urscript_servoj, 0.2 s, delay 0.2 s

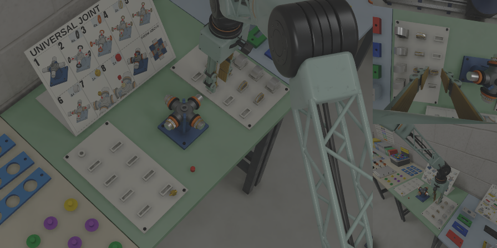R joints 34 58 75 0 47 -34, 824 -525 69, 1 0 -100, 0 100 0, 44. Torso joints 166. Base. Camera 293 255 1359, 33 -40 -86, -74 -68 3
servoj([0.5853, 1.0186, 1.3049, 0.0060, 0.8140, -0.5870])
rq_move(191)
set_torso([0.166])
set_base([0.000, 0.000, 0.0000])

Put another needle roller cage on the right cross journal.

servoj([0.5852, 1.0378, 1.3078, 0.0046, 0.7913, -0.5829])
set_base([0.000, 0.000, -0.0002])
